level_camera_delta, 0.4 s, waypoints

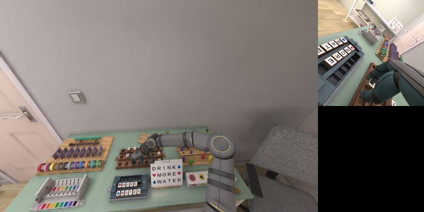R -131 647 367, 1 100 -1, -100 1 0, 26, tips 13 20 105, 18 59 106, 3 59 106. Base. Camera 723, 0 53 85, 100 0 0

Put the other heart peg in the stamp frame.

R500502554500587499501t500500500i500500500m500500500 B500500500
